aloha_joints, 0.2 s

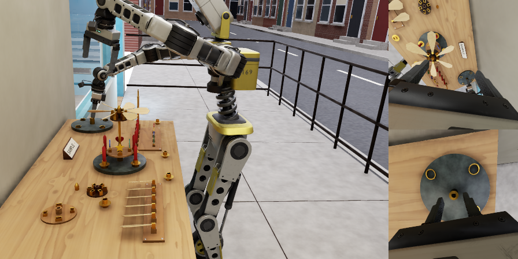R joints 81 39 -103 61 -93 59 25, 591 -308 74, 21 0 -98, 0 -100 0, 46. L joints 112 36 -87 74 -76 96 93, 536 184 418, 18 -17 -97, 76 -59 25, 110. Torso joints 466. Base. Camera 489 1485 610, -22 -92 -33, -97 22 5
[1.958, 0.631, -1.516, 1.298, -1.325, 1.669, 1.627, 1.00, 1.409, 0.680, -1.799, 1.069, -1.616, 1.030, 0.436, 0.42, 0.466, 0.000, 0.000, 0.000]

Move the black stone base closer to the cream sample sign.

[1.958, 0.630, -1.516, 1.297, -1.325, 1.669, 1.626, 1.00, 1.360, 0.638, -1.793, 0.986, -1.608, 0.994, 0.399, 0.42, 0.466, 0.000, 0.000, 0.000]
